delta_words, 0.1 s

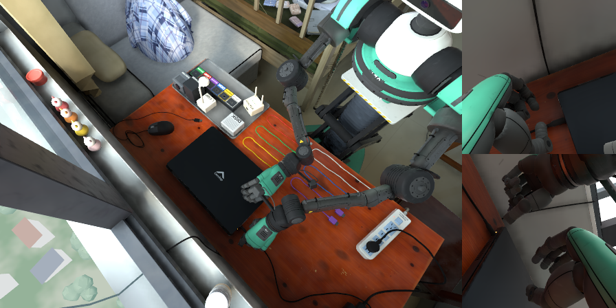R 44 792 206, -69 73 -2, -45 -44 -78, 31, tips 13 23 123, 21 70 126, 4 69 125, -13 68 122, -28 68 109. L 31 827 83, -21 96 17, 63 0 78, 9, tips 18 -30 106, 18 -65 108, 6 -44 74, -10 -40 66, -22 -39 59. Base. Camera 878, -3 91 41, 100 3 0

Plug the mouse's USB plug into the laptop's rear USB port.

R left 3 up 5 away 2 open 1t501500501i500500499m500501500r500501500l500504500 L right 3 up 4 near 3 tipaway 0 close 1t499501500i500500500m500500500r500500500l500500499 B500500500
